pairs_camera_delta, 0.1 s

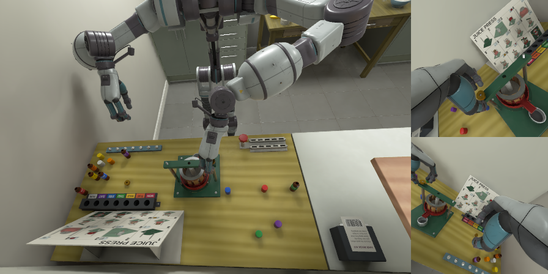R -325 -107 765, 13 58 81, -2 81 -58, 41, tips 21 27 153, 34 89 154, 9 88 155. L 22 91 735, 11 55 83, 30 -81 50, 41, tips 21 -27 153, 34 -89 154, 9 -89 154. Base. Camera 899, -13 -55 -82

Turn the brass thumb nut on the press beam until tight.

R: position x=-1 y=+0 z=+0 grip=-1 thumb thumb_x=+0 thumb_y=+0 thumb_z=+0 index index_x=+0 index_y=+0 index_z=+0 middle middle_x=+0 middle_y=+0 middle_z=+0 | L: position x=-1 y=+1 z=+0 rotation rx=-2.7 ry=-13.1 rz=-20.3 grip=+1 thumb thumb_x=+0 thumb_y=+0 thumb_z=+0 index index_x=+0 index_y=+0 index_z=+0 middle middle_x=+0 middle_y=+0 middle_z=+0 | base forward=+0 left=+0 turn_left=+0.0
